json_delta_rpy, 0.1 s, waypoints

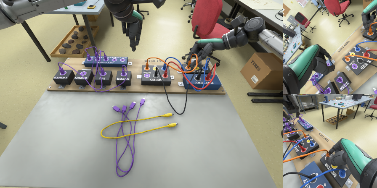R 620 -214 62, -29 51 -81, 88 47 -2, 0, tips 15 36 125, 16 57 127, 6 45 63, -10 43 56, -22 42 51. L 607 23 153, 1 2 -100, -96 27 0, 13, tips 15 -27 124, 15 -67 125, 6 -43 74, -10 -41 66, -21 -39 60. Base. Head 0 40. Camera 162 0 400, 64 0 -77, 0 -100 0

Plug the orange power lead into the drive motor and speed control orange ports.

{"right": {"position": {"x": -0.3, "y": -0.8, "z": -2.4}, "rotation": {"roll": 0.0, "pitch": 0.0, "yaw": 2.0}, "thumb": {"thumb_x": 2.6, "thumb_y": 21.0, "thumb_z": -7.5}, "index": {"index_x": 3.6, "index_y": -20.3, "index_z": -7.9}, "middle": {"middle_x": 0.0, "middle_y": -0.1, "middle_z": -0.2}, "ring": {"ring_x": -0.2, "ring_y": -0.4, "ring_z": -0.4}, "little": {"little_x": 0.6, "little_y": -0.4, "little_z": 0.2}}, "left": {"position": {"x": -0.1, "y": -0.1, "z": 0.6}, "rotation": {"roll": -0.6, "pitch": 0.2, "yaw": -0.1}, "grip": 0.14, "thumb": {"thumb_x": 0.0, "thumb_y": -0.3, "thumb_z": 0.0}, "index": {"index_x": 0.1, "index_y": -1.2, "index_z": -0.5}, "middle": {"middle_x": -0.1, "middle_y": -0.8, "middle_z": -0.2}, "little": {"little_x": 0.2, "little_y": 0.0, "little_z": 0.1}}, "base": {"forward": 0.5, "left": 0.5, "turn_left": -0.1}, "head": {"pan": 0.2, "tilt": -0.1}}
